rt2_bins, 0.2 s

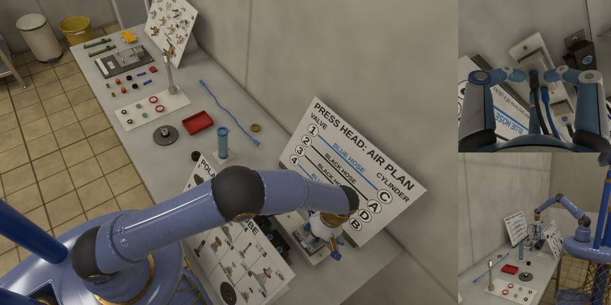R 571 -223 96, 0 1 -100, -45 89 0, 33, tips 0 -25 132, 21 12 132, -21 12 133. Base. Camera 160 -317 982, 35 47 -81, 80 -60 0

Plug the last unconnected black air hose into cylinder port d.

0 128 127 128 128 128 128 214 128 131 128 126 127 128 131 126 128 128 128 128
